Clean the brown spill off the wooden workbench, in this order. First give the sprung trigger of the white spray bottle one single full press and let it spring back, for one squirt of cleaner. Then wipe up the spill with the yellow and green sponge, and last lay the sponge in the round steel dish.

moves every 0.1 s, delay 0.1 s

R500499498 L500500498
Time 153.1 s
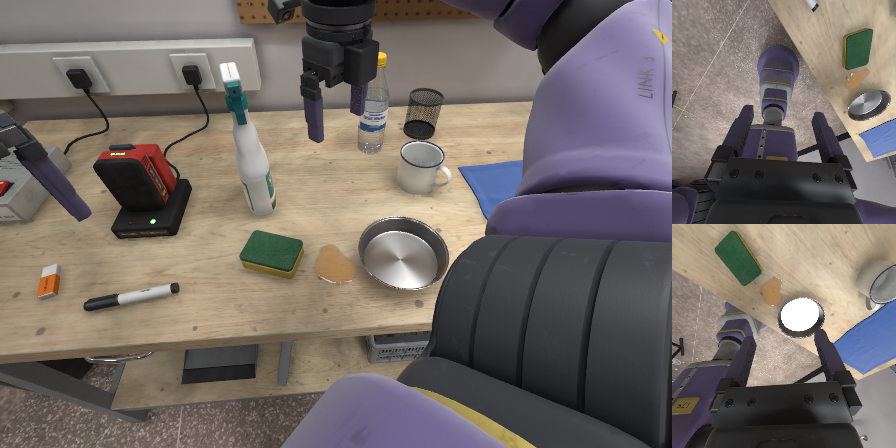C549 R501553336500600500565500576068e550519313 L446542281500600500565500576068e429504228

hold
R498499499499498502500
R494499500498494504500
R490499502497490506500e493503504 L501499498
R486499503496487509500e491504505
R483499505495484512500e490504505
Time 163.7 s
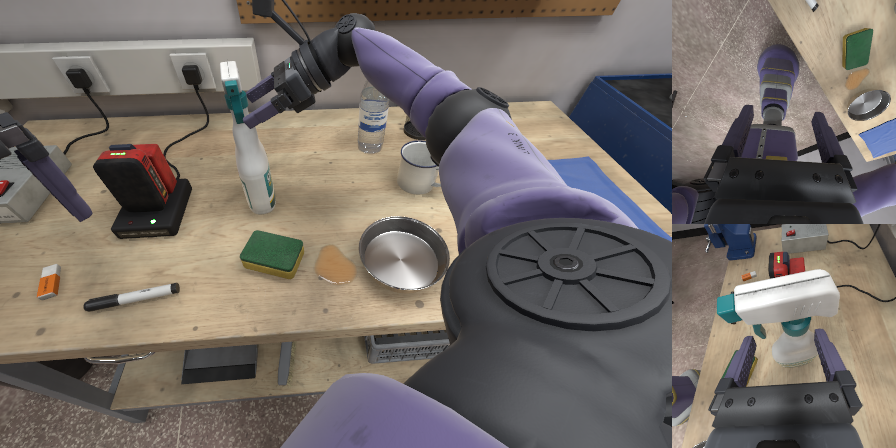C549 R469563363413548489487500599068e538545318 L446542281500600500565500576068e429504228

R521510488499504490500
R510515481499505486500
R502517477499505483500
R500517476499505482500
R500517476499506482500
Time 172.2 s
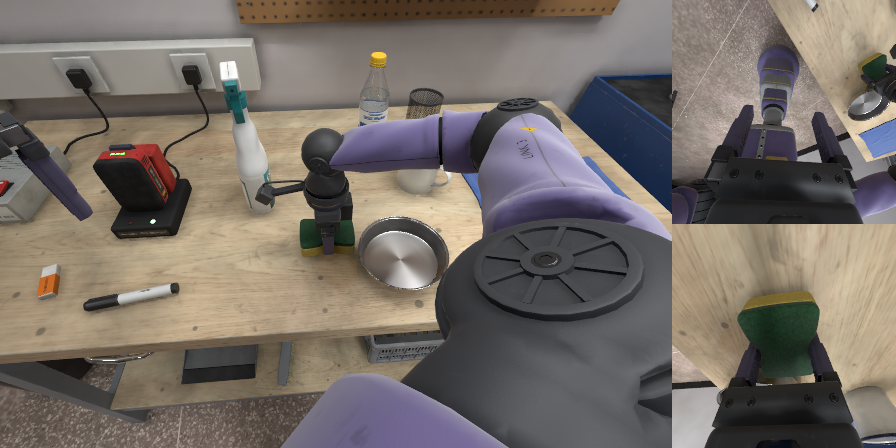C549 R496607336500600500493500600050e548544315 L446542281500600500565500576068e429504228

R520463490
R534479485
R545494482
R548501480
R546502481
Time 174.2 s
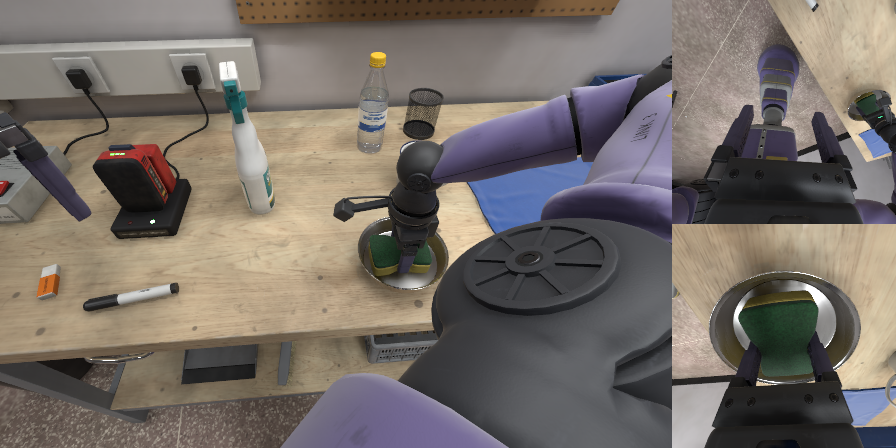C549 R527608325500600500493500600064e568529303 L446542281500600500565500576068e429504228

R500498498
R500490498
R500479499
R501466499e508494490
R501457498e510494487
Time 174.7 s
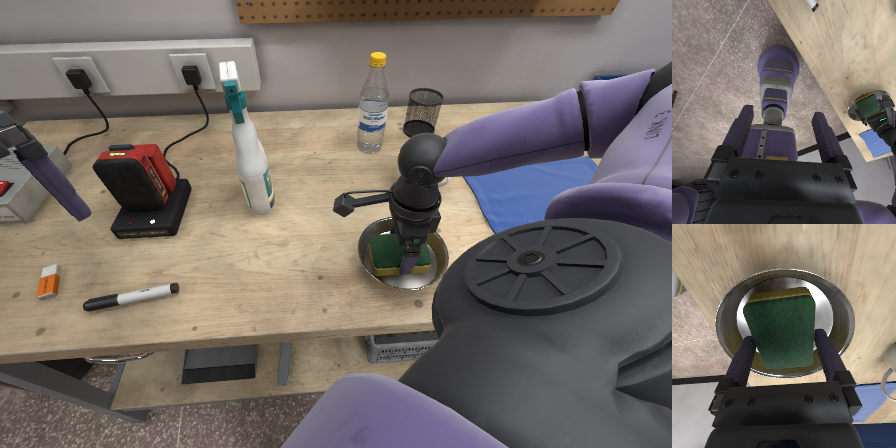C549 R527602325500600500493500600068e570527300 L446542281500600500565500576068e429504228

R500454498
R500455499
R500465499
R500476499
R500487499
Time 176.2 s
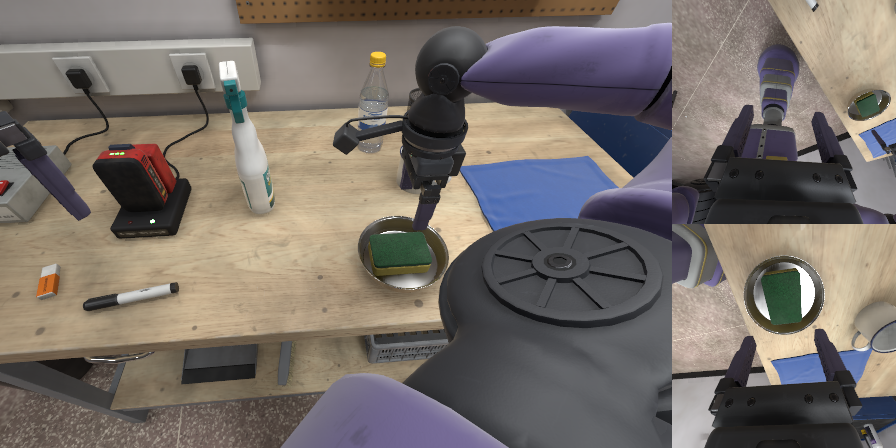C549 R527578325500600500493500600068e574523295 L446542281500600500565500576068e429504228

hold
hold
hold
hold
hold
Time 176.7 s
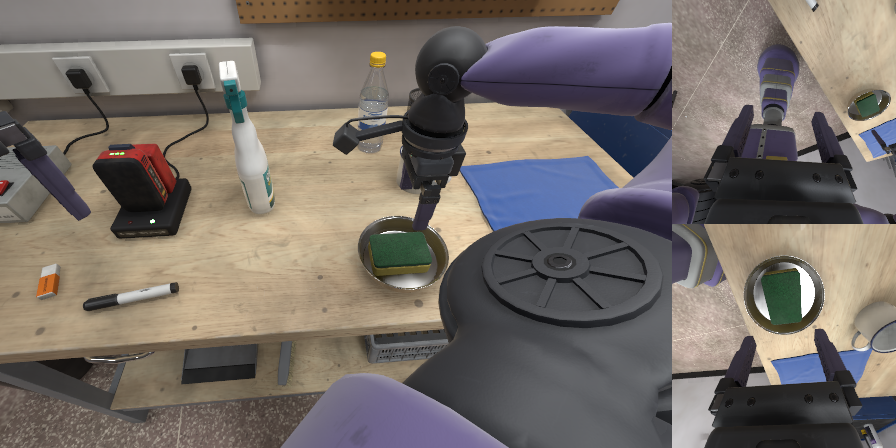C549 R527578325500600500493500600068e574523295 L446542281500600500565500576068e429504228

done
